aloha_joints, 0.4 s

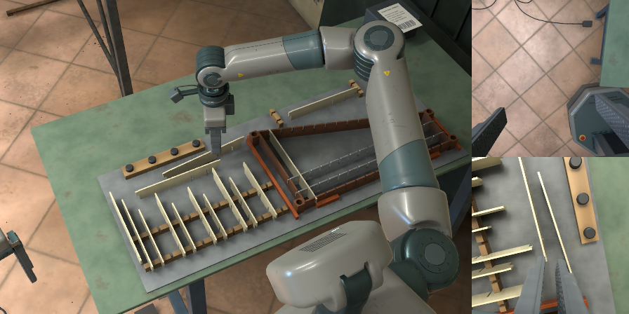R joints 108 37 -111 96 -76 79 -1, 639 -219 91, 0 0 -100, 83 -56 0, 16. L joints 129 61 -109 112 -67 97 -130, 505 365 238, 0 0 -100, 0 -100 0, 128. Torso joints 630. Base. Camera -139 324 1257, 49 -38 -79, -61 -79 0
[2.248, 1.057, -1.908, 1.953, -1.178, 1.693, -2.276, 1.00, 1.893, 0.644, -1.939, 1.668, -1.330, 1.379, -0.024, 0.12, 0.630, 0.000, 0.000, 0.000]

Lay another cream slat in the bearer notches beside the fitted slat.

[2.248, 1.058, -1.908, 1.953, -1.177, 1.693, -2.276, 1.00, 1.840, 0.537, -1.897, 1.559, -1.334, 1.387, -0.362, 0.12, 0.629, 0.000, 0.000, 0.001]
